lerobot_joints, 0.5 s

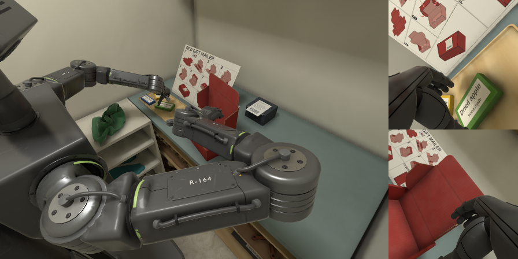R joints 98 41 -110 130 25 -70 89, 498 -61 1002, 35 3 -94, 88 32 34, 66, tips 13 0 104, 18 79 105, 3 78 106, -11 79 102, -23 80 90. L joints 71 54 -93 90 33 -73 65, 573 378 856, -12 36 -92, -94 -34 -1, 78, tips 13 6 104, 17 -84 105, 3 -84 105, -11 -85 102, -24 -85 88. Torso joints 730. Base. Camera 124 -425 1488, 45 55 -70, 74 -67 -6
{"right_j1.pos": 97.6, "right_j2.pos": 40.7, "right_j3.pos": -109.7, "right_j4.pos": 130.5, "right_j5.pos": 24.5, "right_j6.pos": -69.5, "right_j7.pos": 88.9, "right_grip.pos": 82, "right_thumb_x.pos": 12.7, "right_thumb_y.pos": -0.4, "right_thumb_z.pos": 104.3, "right_index_x.pos": 18.0, "right_index_y.pos": 78.7, "right_index_z.pos": 105.3, "right_middle_x.pos": 3.3, "right_middle_y.pos": 78.3, "right_middle_z.pos": 105.6, "right_ring_x.pos": -10.8, "right_ring_y.pos": 79.1, "right_ring_z.pos": 102.4, "right_little_x.pos": -23.0, "right_little_y.pos": 79.6, "right_little_z.pos": 90.0, "left_j1.pos": 70.6, "left_j2.pos": 53.7, "left_j3.pos": -92.5, "left_j4.pos": 89.9, "left_j5.pos": 32.9, "left_j6.pos": -73.4, "left_j7.pos": 65.1, "left_grip.pos": 96, "left_thumb_x.pos": 12.5, "left_thumb_y.pos": 5.8, "left_thumb_z.pos": 104.5, "left_index_x.pos": 17.2, "left_index_y.pos": -84.5, "left_index_z.pos": 105.3, "left_middle_x.pos": 3.0, "left_middle_y.pos": -84.4, "left_middle_z.pos": 105.1, "left_ring_x.pos": -10.9, "left_ring_y.pos": -84.6, "left_ring_z.pos": 102.2, "left_little_x.pos": -23.9, "left_little_y.pos": -84.8, "left_little_z.pos": 87.5, "t1.pos": 729.9, "forward.pos": 0.0, "left.pos": 0.0, "turn_left.pos": 0.0}

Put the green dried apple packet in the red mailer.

{"right_j1.pos": 97.6, "right_j2.pos": 40.7, "right_j3.pos": -109.7, "right_j4.pos": 130.5, "right_j5.pos": 24.5, "right_j6.pos": -69.5, "right_j7.pos": 88.9, "right_grip.pos": 82, "right_thumb_x.pos": 12.9, "right_thumb_y.pos": -0.3, "right_thumb_z.pos": 104.3, "right_index_x.pos": 18.0, "right_index_y.pos": 79.3, "right_index_z.pos": 105.4, "right_middle_x.pos": 3.3, "right_middle_y.pos": 78.5, "right_middle_z.pos": 105.6, "right_ring_x.pos": -10.7, "right_ring_y.pos": 78.9, "right_ring_z.pos": 102.4, "right_little_x.pos": -23.0, "right_little_y.pos": 79.7, "right_little_z.pos": 90.1, "left_j1.pos": 70.0, "left_j2.pos": 49.6, "left_j3.pos": -92.8, "left_j4.pos": 81.3, "left_j5.pos": 33.1, "left_j6.pos": -74.2, "left_j7.pos": 63.7, "left_grip.pos": 96, "left_thumb_x.pos": 12.6, "left_thumb_y.pos": 5.8, "left_thumb_z.pos": 104.5, "left_index_x.pos": 17.1, "left_index_y.pos": -84.4, "left_index_z.pos": 105.3, "left_middle_x.pos": 3.0, "left_middle_y.pos": -84.6, "left_middle_z.pos": 105.1, "left_ring_x.pos": -10.9, "left_ring_y.pos": -84.8, "left_ring_z.pos": 102.2, "left_little_x.pos": -23.9, "left_little_y.pos": -85.0, "left_little_z.pos": 87.6, "t1.pos": 729.9, "forward.pos": 0.1, "left.pos": 0.0, "turn_left.pos": 0.0}
